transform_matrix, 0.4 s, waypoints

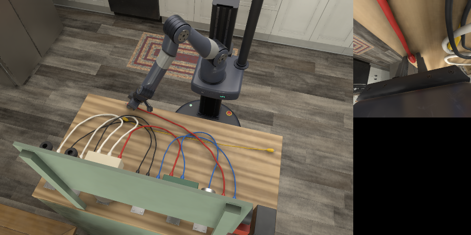R 369 -397 16, -9 -54 -84, 99 -16 0, 24. Base. Camera 1177 99 1288, -52 -15 -84, -26 97 -1
matrix: 0.131 0.987 -0.090 0.369 0.826 -0.159 -0.541 -0.397 -0.549 -0.004 -0.836 0.016; gripper: 0.024
base: 0.000 0.000 0.000

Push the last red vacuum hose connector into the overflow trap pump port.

matrix: 0.131 0.987 -0.092 0.369 0.825 -0.160 -0.541 -0.397 -0.549 -0.005 -0.836 0.015; gripper: 0.000
